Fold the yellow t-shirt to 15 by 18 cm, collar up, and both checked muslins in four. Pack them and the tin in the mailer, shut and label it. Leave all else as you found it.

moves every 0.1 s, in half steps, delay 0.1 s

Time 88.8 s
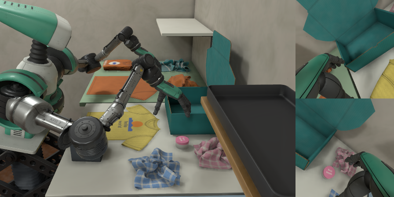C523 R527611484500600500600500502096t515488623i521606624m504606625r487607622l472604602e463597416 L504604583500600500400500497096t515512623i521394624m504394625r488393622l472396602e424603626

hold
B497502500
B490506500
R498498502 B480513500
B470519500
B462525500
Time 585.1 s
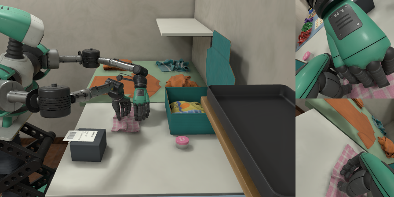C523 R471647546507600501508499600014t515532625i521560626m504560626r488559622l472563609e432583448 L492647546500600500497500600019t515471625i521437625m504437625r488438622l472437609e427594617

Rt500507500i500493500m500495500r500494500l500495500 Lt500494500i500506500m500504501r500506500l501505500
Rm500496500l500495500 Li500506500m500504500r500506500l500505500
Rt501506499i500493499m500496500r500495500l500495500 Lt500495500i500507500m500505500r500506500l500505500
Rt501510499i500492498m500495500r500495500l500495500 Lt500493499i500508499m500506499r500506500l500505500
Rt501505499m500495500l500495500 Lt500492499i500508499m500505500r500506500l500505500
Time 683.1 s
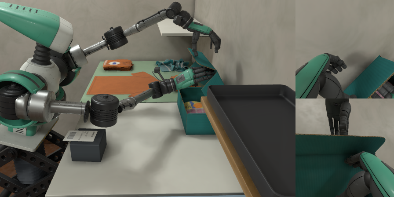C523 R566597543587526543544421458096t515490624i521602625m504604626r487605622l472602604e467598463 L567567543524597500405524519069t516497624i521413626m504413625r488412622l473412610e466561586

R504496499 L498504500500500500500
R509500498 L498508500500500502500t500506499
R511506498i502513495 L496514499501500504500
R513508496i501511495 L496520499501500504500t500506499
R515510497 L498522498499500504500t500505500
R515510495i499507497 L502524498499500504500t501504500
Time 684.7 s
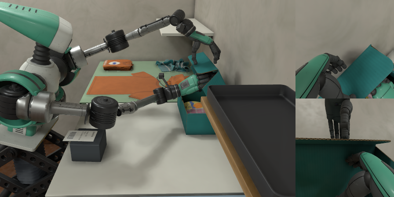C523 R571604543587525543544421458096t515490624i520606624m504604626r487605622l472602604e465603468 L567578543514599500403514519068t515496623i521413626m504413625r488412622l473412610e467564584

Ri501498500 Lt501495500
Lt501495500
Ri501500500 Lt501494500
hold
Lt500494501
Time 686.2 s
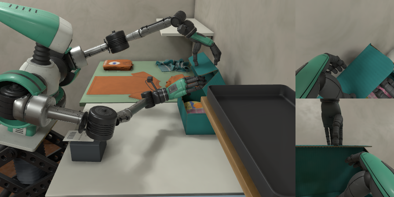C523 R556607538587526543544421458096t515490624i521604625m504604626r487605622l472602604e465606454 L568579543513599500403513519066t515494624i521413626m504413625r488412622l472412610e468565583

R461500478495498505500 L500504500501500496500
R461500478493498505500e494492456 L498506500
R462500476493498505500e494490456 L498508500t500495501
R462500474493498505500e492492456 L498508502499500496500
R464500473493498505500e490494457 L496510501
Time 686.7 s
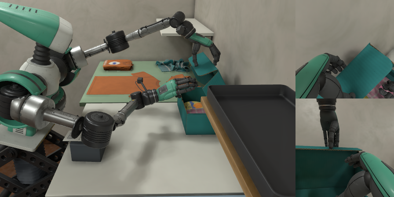C523 R545607533585531542548421462096t515490624i521604625m504604626r487605622l472602604e464606443 L567580543514599501403514519064t514492624i521413626m504413625r488412622l472412610e467565586

R465498471493498505500e488492457 L494510501t501497500
R467498469491496506500e486488455 L494512501501500494500
R470498468488496510500e485482450 L494514501500498492500t501498500
R472494466488496512500e485478450 L492518500500498490500t500498500
R472492464486496510500e481478452 L492520500498498489500t500498500e489506537
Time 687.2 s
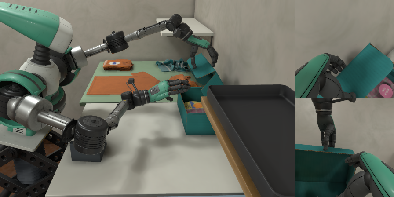C523 R536607525582539542553421470096t515490624i521604625m504604626r487605622l472602604e460603431 L565581543519598501403518518064t515492625i521413626m504413625r488412622l472412610e466567592

R475494463486494510500e479476451 L489522502498498489500t500499500
R477490461486494510500 L489520502498498489500
R479492461488496512500 L489526502500498492500t501499500
R479490461486496511500 L491524502500496492500
R481492460486496511500 L492524500500496490500
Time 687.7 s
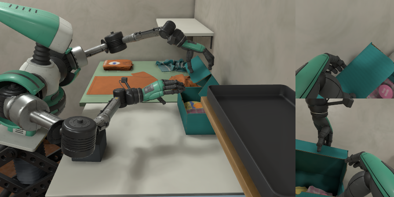C523 R529605515576551540561423482096t515490624i521604625m504604626r487605622l472602604e455597418 L562586543527596500405526516065t515493625i521413626m504413625r488412622l472412610e464569600

R481492460486494511500 L494524501498496489500
R481492460486494511500e467466459 L493524503498496491500
R484490458484494511500 L493526503498496491500t500498500
R486490457484496511500 L493526503500496490500
R488492457483496513500 L494528501500498490500
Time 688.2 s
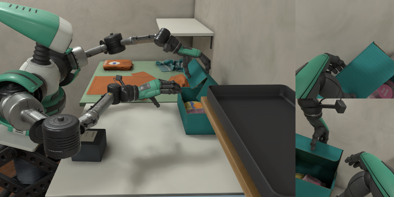C523 R524603505570562536568427493096t515490624i521604625m504604626r487605622l472602604e447590407 L560591543533594501406533512066t515494625i521413626m504413625r488412622l472412610e461572605

R490492457483494513500 L496528501498496491500
R492492458483494513500 L495530503498496491500
R492492456483494513500 L495530503498496489500e493512515
R492492456483494513500 L495530503498494489500e493510513
R494492456481494515500 L495532503498494489500e493514513
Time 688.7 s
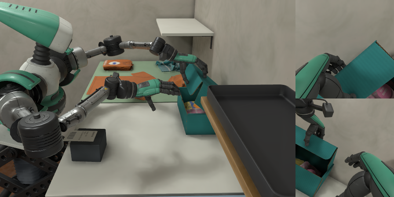C523 R520601493559575528577436509096t515490624i521604625m504604626r487605622l472602604e437584399 L558597544541591501409541508066t515494624i521413626m504413625r488412622l472412610e460575609

R496494458481494515500 L495536503498496487500t500497500e493518515
R497494465481494515500 L493538503498498487500
R500496469483494513500 L494536501498498487500
R501494476486496510500 L496530501498498487500t499497500
R499498482490498508500e492484498 L498524502
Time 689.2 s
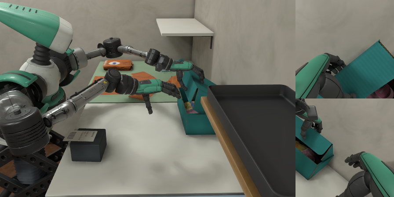C523 R518600482548586518583449522096t515490624i521604625m504604626r487605622l472602604e430579395 L556605544550587501414550505066t515494624i521413626m504413625r488412622l472412610e458579613

R500498490495498505500 L502514502499500494500
hold
L504506501
hold
hold
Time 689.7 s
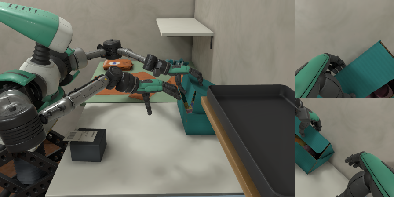C523 R518600479545588514584453526096t515490624i521604625m504604626r487605622l472602604e429577395 L555608544554584501416554504065t515493624i521413626m504413625r488412622l472412610e457581614

Lt500498500
R502500500
R504502501
Lt500498501
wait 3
L502506502501498496500
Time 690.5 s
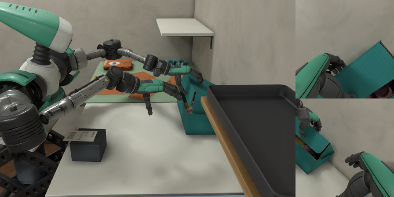C523 R519600479545588514584453526096t515490624i521604625m504604626r487605622l472602604e429577395 L555608544554584501416554504066t515494625i521413626m504413625r488412622l472412610e457581614

L500510502501498494500
L500516502500500492500
L498518502500500490500
L498520502500500490500
L498520502500500490500t500498500
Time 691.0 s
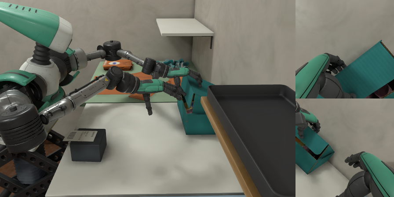C523 R518600479545588515584453526096t515490624i521604625m504604626r487605622l472602604e429577395 L555610544557582501418557503066t515494625i521413626m504413625r488412622l472412610e457583615

L498522500500500490500
L500520502500500490500t500498499
L500514502501500496500
L500508500500500502500
L500502500500500508500
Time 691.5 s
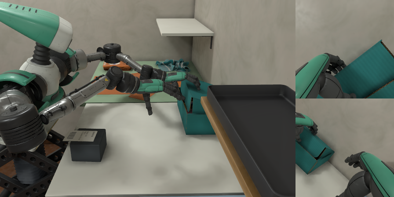C523 R519600479545588514584453526096t515490624i521604625m504604626r487605622l472602604e429577395 L553615544563578501422563503066t515494624i521413626m504413625r488412622l472412610e456587616

L500498500499500514500
L502496500499498518500t499497501
L502496500499498518500t499496501
L500496500499500518500e506480491
L498498500501500518500t500497500
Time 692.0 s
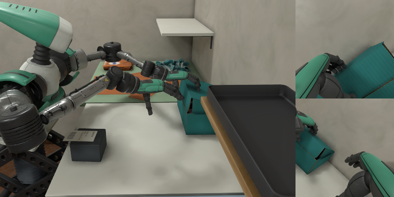C523 R519600479545588514584453526096t515490624i521604625m504604626r487605622l472602604e429577395 L553614544553585501415553502067t515494624i521412625m504412625r488412622l472412610e457584615

L498500500501500518500i500502500
L498504500501500518500t500501500
L498504500499500518500i500503500
L496506499499500518500t500503500
L496508499501500518500
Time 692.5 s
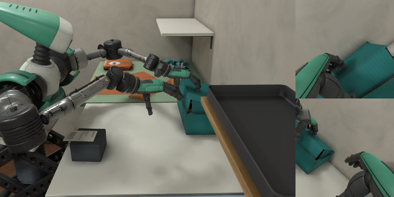C523 R519600479545588514584453526096t515490624i521604625m504604626r487605622l472602604e429577395 L552614544540592501408540502065t515492624i521412625m504412625r488412622l472412610e458581613

L496512499501500518500
L496514499499500514500m501503500
L496514499500500510500
L498512500500500508500i500502500
L498508500
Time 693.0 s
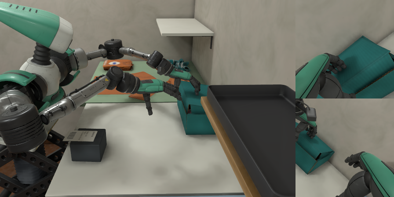C523 R519600479545588514584453526096t515490624i521604625m504604626r487605622l472602604e429577395 L551617544527596500404527502067t515494624i521413625m504411625r488412622l472412610e460580611

L498506500m500504500
hold
hold
hold
L498502500500500502500
L498506500i499500500m500504500
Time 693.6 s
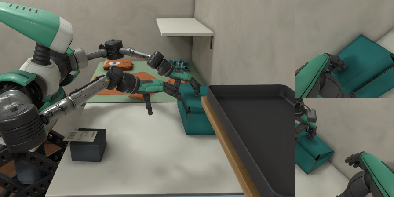C523 R519600479545588514584453526096t515490624i521604625m504604626r487605622l472602604e429577395 L550618544525597501403525502066t515494624i521414625m504412625r488412622l472412610e460581610

L498508500499500504500m500505500
L498510500501500504500i500499500
L498512502501500504500
L498512502499500504500
L500512502499500504500
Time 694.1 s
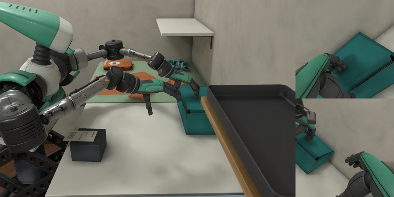C523 R519600479545588514584453526096t515490624i521604625m504604626r487605622l472602604e429577395 L550620544522598501402522502066t515494624i521413625m504413625r488412622l472412610e460581610

L500512500499500504500
L498512500
L498510500e500496500
L498508502500500502500m500502500
hold
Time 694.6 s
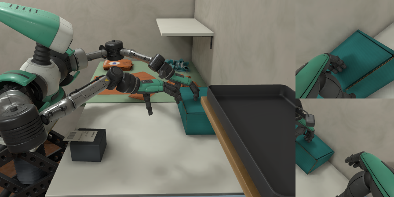C523 R519600479545588514584453526096t515490624i521604625m504604626r487605622l472602604e429577395 L549623544520598500402520502065t515494624i521413625m504414625r488412622l472412610e460582610

L500502500
Lm500501500
hold
Lm500500501
hold
L498504500
L496506501m500499500
L490506500
L484504501
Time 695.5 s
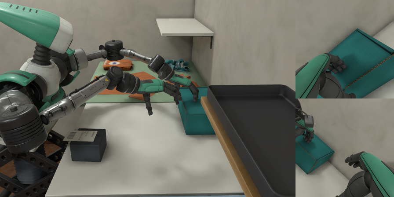C523 R519600479545588514584453526096t515490624i521604625m504604626r487605622l472602604e429577395 L549624544519598500402519502066t515494624i521413625m504412626r488412622l472412610e460581610

L482502501
L482502501
L480502498m500503500
L480502498
L480502498m500504500
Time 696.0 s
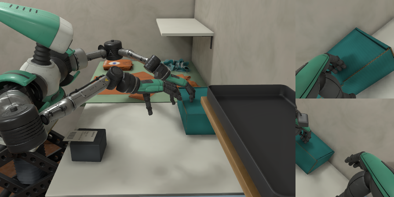C523 R519600479545588515584453526096t515490624i521604625m504604626r487605622l472602604e429577395 L545625544520598500402520502067t515494624i521413625m504411625r488412622l472412610e459582613

L480500500
L480500500m500504500
L482500501m500504500
L482500499
L482500501
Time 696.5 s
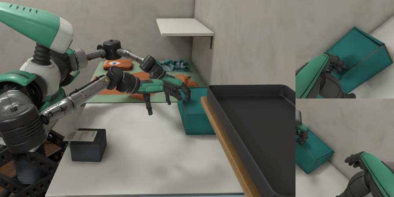C523 R519600479545588515584453526096t515490624i521604625m504604626r487605622l472602604e429577395 L539625544520598500402520502066t515494624i521413625m504413625r488412622l472412610e457582615

L482500501
L484502501
L488502500
L490500498m500501500
L494500499
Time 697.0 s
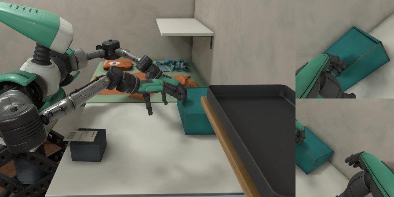C523 R519600479545588514584453526096t515490624i521604625m504604626r487605622l472602604e429577395 L535625544520598500402520502066t515494624i521412625m504413625r488412622l472412610e455582617

hold
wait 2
L496502501m500501499
L492502500
L486502499e495494505
L482502499m501501500
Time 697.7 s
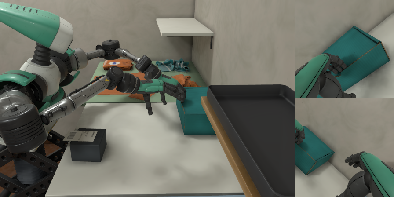C523 R519600479545588514584453526096t515490624i521604625m504604626r487605622l472602604e429577395 L534625544519598500402519502066t515494624i521412625m504413625r488412622l472412610e455582617

L480500500
L482500501i500502501
L482500501m500501501
L482502499
L482502499
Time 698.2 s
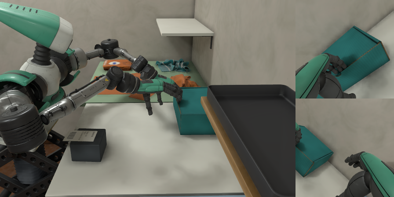C523 R519600479545588514584453526096t515490624i521604625m504604626r487605622l472602604e429577395 L530625544519598500402519502066t515494624i521412626m505413625r488412622l472412610e453582619

L482502501i500502500
L482502501
L482502499i500502499m499502500
L484502499
L486502499
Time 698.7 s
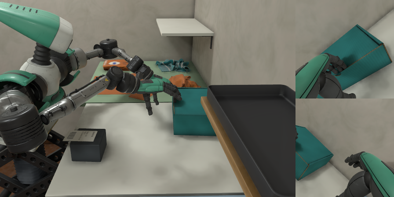C523 R519600479545588514584453526096t515490624i521604625m504604626r487605622l472602604e429577395 L525625544520598500402520502066t515494624i521413626m504412625r488412622l472412610e452582620

L488502500
L490502500i501501500
hold
hold
Lm501502500
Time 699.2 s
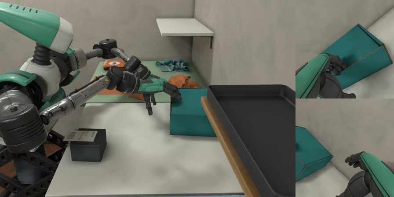C523 R519600479545588514584453526096t515490624i521604625m504604626r487605622l472602604e429577395 L522625544520598500402520502066t515494624i522413625m504412625r488412622l472412610e451582621

hold
L500500500i500501501
L500490498i499501501m500503500
L500478498m500503500
L500462500e498478498
L500454502i500499500m500499500e499476496
L497450506
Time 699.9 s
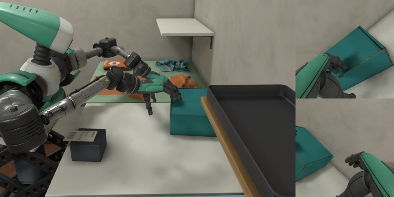C523 R519600479545588514584453526096t515490624i521604625m504604626r487605622l472602604e429577395 L522620544519598500402519502065t515494624i521414626m504415625r488412622l472412610e451580621

L494452509m500498500
L489454516
L484458519
L481464523
L481472523502500500500
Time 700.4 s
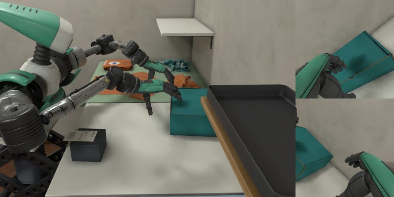C523 R519600479545588515584453526096t515490624i521604625m504604626r487605622l472602604e429577395 L520608547519598500402519502066t515494624i521413626m504413625r488412622l472412610e448577623

L484478519
L489486512
L495492507
hold
hold
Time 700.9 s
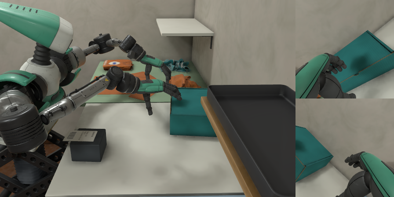C523 R519600479545588514584453526096t515490624i521604625m504604626r487605622l472602604e429577395 L517604551519598501402519502066t515494624i521413626m504413625r488412622l472412610e444576626

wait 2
B499500500
B495500500
B487500500
R496498499498500500500 B478500500
R492494500 B468500500
B460500500
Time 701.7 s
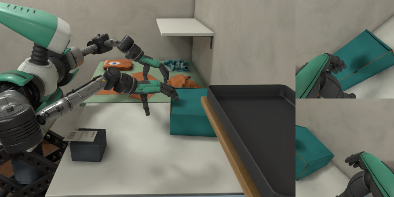C523 R515601480544588514585453526096t515490624i521604625m504604626r487605622l472602604e424577395 L513604551518598501402518502066t515494624i521413626m504413625r488412622l472412610e439576626

B452500499
B445500499
B439500500
B435500500
B431500499
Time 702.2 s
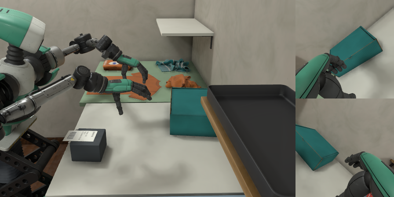C523 R488600481545588514585453526096t515490624i521604625m504604626r487605622l472602604e398577397 L487604552519598501402519502066t515494624i521413626m504413625r488412622l472412610e414576627

B429500499
B428500500
B428500500
B429500499
R500500500 B432500499
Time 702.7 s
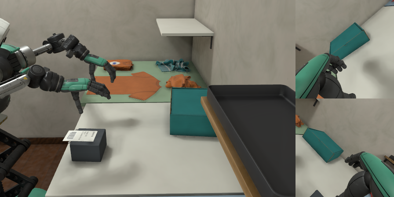C523 R451600482545588514584453526096t515490624i521604625m504604626r487605622l472602604e361577398 L449604554519598501402519502066t515494624i521413626m504413625r488412622l472412610e377576629

B437500500
B442500500
B448500500
B455500499
B463500500
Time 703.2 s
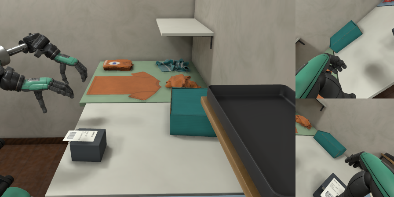C523 R418600484545588514584453526096t515490624i521604625m504604626r487605622l472602604e329577400 L417604555519598501402519502066t515494624i521413626m504413625r488412622l472412610e345576631

B472500500
B481500500
B491500499
hold
hold
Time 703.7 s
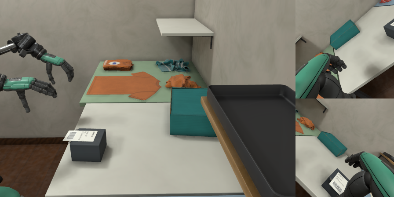C523 R405600485545588513584453526096t515490624i521604625m504604626r487605622l472602604e315577401 L404603556519598501402519502066t515494624i521413626m504413625r488412622l472412610e332576632

hold
hold
hold
hold
hold
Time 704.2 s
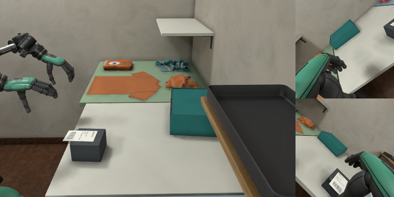C523 R405600484545588513585453526096t515490624i521604625m504604626r487605622l472602604e316577401 L404604556519598501402519502066t515494624i521413626m504413625r488412622l472412610e332576631

R500510498501502494500t500503501i500498501l500499501
R499518496503506486500t500509501i500491501m500494500r500494500l500494503
R500528492502508478500t500514501i500486501m500489500r500489500l500490504
R500534490503510474500m500489500r500489500l500492504
R502538490503510472500t500509499i500491499m500489499r500489500l500493503
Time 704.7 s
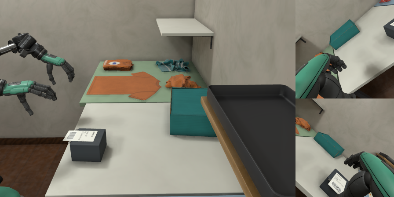C523 R406603484553584513581446522084t515498625i521595626m504599626r487599622l472597606e314580400 L404604556519598500402519502066t515494624i521413626m504413625r488412622l472412610e332576631

R503538493503510472500t500510500i500491500m500488500r500489500l500491502
R503538493504510470500t500512500i500490500m500488500r500489500l500486501
R505538493504510470500t500512500i500488500m500488500r500489500l500488500
R508536491504510470500t500510500i500489500m500488500r500488500l500490499
R510536492503510472500t500509500m500489500r500488500l500496500
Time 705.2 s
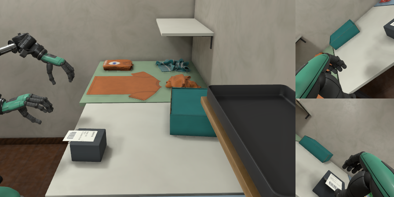C523 R407613481573567509566426514050t515515625i521579626m504581625r487582622l473579609e314590399 L404604556519598500402519502066t515494624i521413626m504413625r488412622l472412610e332576631

R510538492503510472500t500502500i500494500m500495500r500495500l500495500e516532511
R509538494504510470500t500503500m500496500r500495500e521532516
R513536494504510470500m500499499
R515536495504510470500t501510498i500494499m500497499
R522536494504510470500t500502500i500499500m500499500
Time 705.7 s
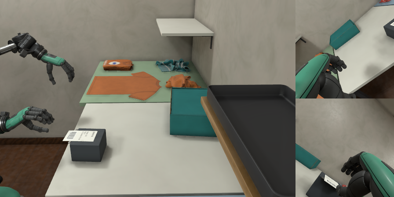C523 R410622479588546504546411506033t515522625i521570626m504570625r487570622l473572609e318599402 L404604556519598501402519502066t515494624i521413626m504413625r488412622l472412610e332576631

R527536495503510472500
R529534495503510474500
R527530495503508476500
R523522496501506482500
R516516499500506488500
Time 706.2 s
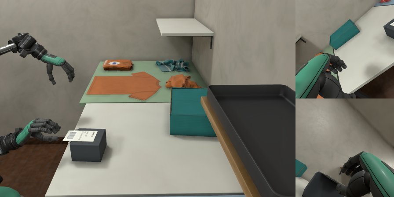C523 R417630478597525498525403500029t515524625i521568626m504569625r487570622l473572609e326610410 L404604556519598501402519502066t515494624i521413626m504413625r488412622l472412610e332576631

R508506500502504492500
hold
R500498500500500500500
R500500500
Rt500503500i500496500m500497500r500496500l500497500
R506498499t500506500i500494500m500495500r500494500l500495500e508494502
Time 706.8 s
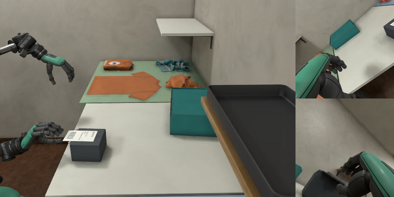C523 R420632477598517495517402499030t515524625i521569626m504569625r487570622l473572609e328613414 L404604556519598501402519502066t515494624i521413626m504413625r488412622l472412610e332576631

R515498499r500494500e509492504
R524496501t500502500i500499500m500498500l500495500
R529494499t501507498i500495499m500498500
R527496499t500502500i500499500m500498500l500498500
R525496499t500505499i500497499m500499500
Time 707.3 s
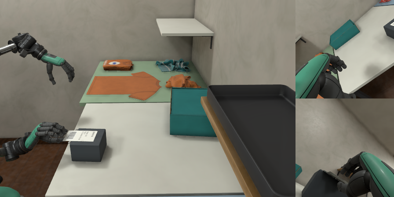C523 R424632477598517495517402499019t515530624i521563626m504565625r487563622l473566609e330612415 L404604556519598501402519502066t515494624i521413626m504413625r488412622l472412610e332576631

R520498500t501509497i500495498m500498499
R515498499t500499500i500501500m500499500
R506498499
hold
hold
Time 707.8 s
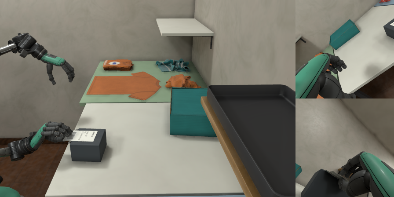C523 R429631477598518495518402499012t515534623i521561625m504562625r487563622l473565609e332612417 L404604556519598501402519502066t515494624i521413626m504413625r488412622l472412610e332576631

hold
hold
hold
R498498500
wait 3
Rt500504500i500496500m500495500r500494500l500495500
hold
Ri500495500m500495500r500494500l500495500
Rt500503500i500495500m500495500r500494500l500495500
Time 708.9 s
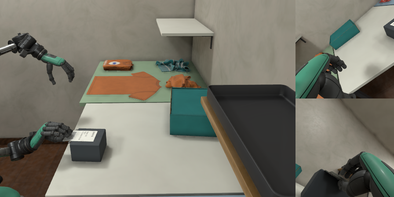C523 R429631477598518495518402499010t515534624i521559625m504559625r487559622l473562609e331612417 L404604556519598501402519502066t515494624i521413626m504413625r488412622l472412610e332576631

Rt500503500i500495500m500495500r500494500l500495500
Rt500503500i500495500m500495500l500495500
Rt500503500i500495500m500496500l500495500
Rt500504500
Rt500503499i500498499m500499499r500496499l500495500
